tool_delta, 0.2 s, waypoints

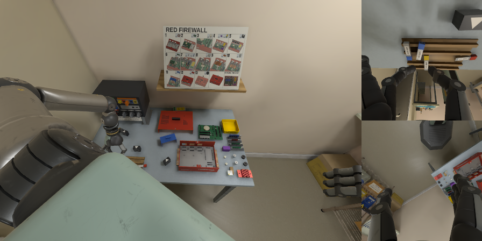R 410 326 45, 0 100 0, -83 0 56, 126, tips 0 -75 145, 23 74 147, 0 74 147, -23 74 147. L -368 713 340, -6 92 -39, 99 1 -13, 26, tips 0 23 145, 23 -102 129, 0 -21 147, -23 -102 130. Base. Camera 1655, 0 76 64, 100 0 0

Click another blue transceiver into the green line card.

R500500500 L508499505506499514499t500500500i500500500m500500500r500499499 B500500500
